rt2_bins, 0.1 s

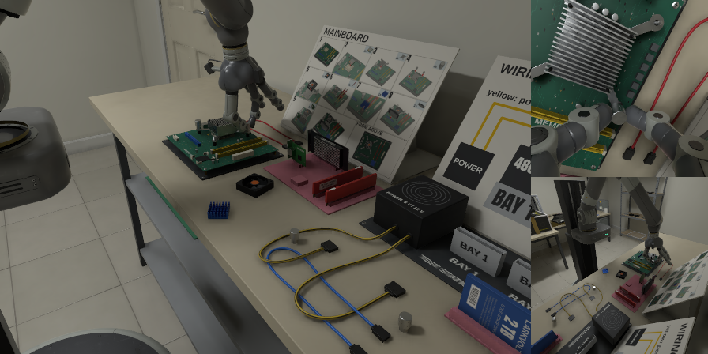R 602 128 59, 15 7 -99, 90 40 17, 11, tips 0 -19 175, 30 104 172, 0 15 178, -30 109 170. Camera 143 -760 434, 44 76 -47, 86 -51 -2

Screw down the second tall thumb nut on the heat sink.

0 128 128 128 129 129 94 255 128 128 128 128 128 128 128 128 128 128 128 128
